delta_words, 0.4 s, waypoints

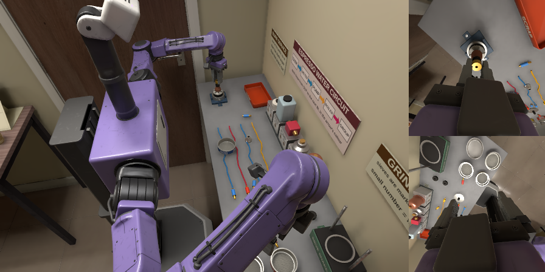R 117 566 231, 0 100 0, -69 0 -73, 94. L -1 766 1093, 0 100 0, 75 0 -66, 23. Base. Camera 888, -6 73 68, 100 9 0

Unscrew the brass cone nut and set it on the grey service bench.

R left 1 near 1 tipaway 0 L left 1 up 5 near 1 ccw 57 close 8 B500500500
